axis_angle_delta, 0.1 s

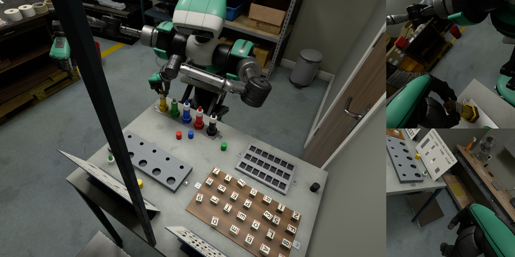R 548 -408 1063, 0 -1 -100, 90 43 0, 17, tips 15 24 124, 15 69 125, 6 43 74, -10 40 66, -22 39 60. L 398 -59 970, 4 0 -100, 38 92 1, 20, tips 16 -28 124, 24 -63 125, 6 -64 125, -10 -43 56, -22 -41 51. Base. Camera 1084 399 1639, -61 -26 -75, -43 90 3

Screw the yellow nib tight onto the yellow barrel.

right position: 0.0 0.0 0.0; rotation: 0.68 0.73 0.09 0.1; gripper: 1.7; thumb: 0.0 0.0 0.0; index: 0.0 0.0 0.0; middle: 0.0 0.0 0.0; ring: 0.0 0.0 0.0; little: 0.0 0.0 0.0
left position: -0.1 -0.1 -0.2; rotation: 0.00 0.01 -1.00 28.0; gripper: 0.6; thumb: 0.0 -1.4 -0.4; index: -0.1 0.8 -0.2; middle: 0.1 0.6 -0.3; ring: 0.0 0.0 0.0; little: 0.1 0.1 0.1
base: 0.0 0.0 0.0
